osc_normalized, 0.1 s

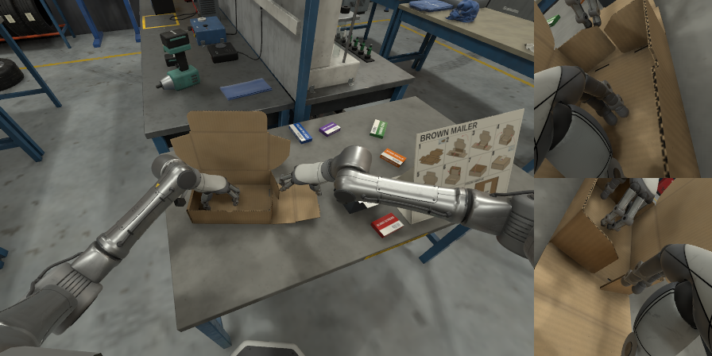R 622 -80 68, 26 2 -97, 19 98 7, 104, tips 9 -10 133, 26 112 135, 7 113 135, -11 44 71. L 584 188 18, 1 -1 -100, -40 92 -1, 74, tips 11 -5 134, 26 -96 135, 7 -96 136, -11 -44 71. Base. Head 3 49. Camera 130 3 697, 65 4 -76, 6 -100 0

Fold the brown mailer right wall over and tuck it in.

[0.006, 0.063, 0.000, 0.000, 0.000, 0.000, -1.00, 0.000, 0.000, 0.000, 0.000, 0.000, 0.000, 0.000, 0.000, 0.000, 0.000, 0.000, 0.000, 0.000, 0.000, 0.000, 0.000, 0.000, 0.000, -0.36, 0.000, 0.000, 0.000, 0.000, 0.000, 0.000, 0.000, 0.000, 0.000, 0.000, 0.000, 0.000, 0.000, 0.000, 0.000, 0.000, 0.000]
